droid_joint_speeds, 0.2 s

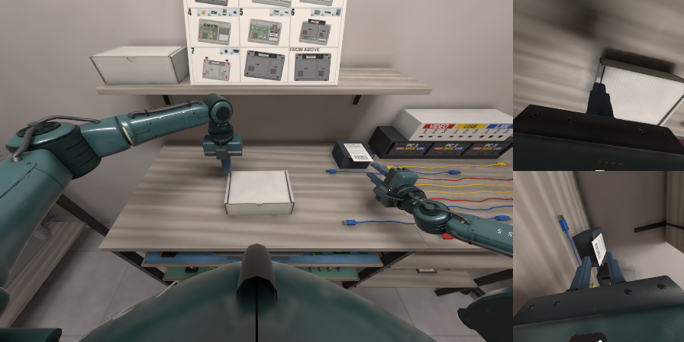R joints 29 81 -64 111 -46 -31 39, 519 -393 912, 97 7 -23, 23 -5 97, 28. L joints 84 24 -88 80 85 -89 56, 524 99 916, -1 0 -100, 1 -100 0, 0. Torso joints 387. Base. Head 0 45. Camera 111 0 1317, 71 0 -71, 0 -100 0

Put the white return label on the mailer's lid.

[0.20, -0.07, -0.16, -0.26, -0.12, -0.09, -0.06, 0.75, 0.00, 0.01, 0.00, 0.01, 0.00, 0.00, 0.01, 1.00, -0.001, 0.000, 0.000, 0.00, 0.00, 0.00]
